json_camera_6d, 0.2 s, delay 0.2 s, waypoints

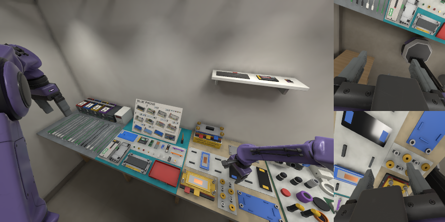R 366 353 625, 0 79 61, 29 58 -76, 73. L -479 2 490, 0 80 60, 98 13 -17, 94. Base. Camera 765, 0 -80 -60
{"right": {"position": [0.366, 0.353, 0.625], "rotation": [0.958, -0.173, 0.228, 0.286, 0.585, -0.759], "gripper": 0.073}, "left": {"position": [-0.479, 0.002, 0.490], "rotation": [0.209, -0.590, 0.780, 0.978, 0.125, -0.167], "gripper": 0.094}, "base": [0.000, 0.000, 0.000]}

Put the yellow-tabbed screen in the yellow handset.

{"right": {"position": [0.442, 0.353, 0.630], "rotation": [0.847, -0.322, 0.423, 0.531, 0.513, -0.674], "gripper": 0.073}, "left": {"position": [-0.479, 0.002, 0.489], "rotation": [0.209, -0.590, 0.780, 0.978, 0.126, -0.166], "gripper": 0.094}, "base": [0.000, 0.000, -0.001]}
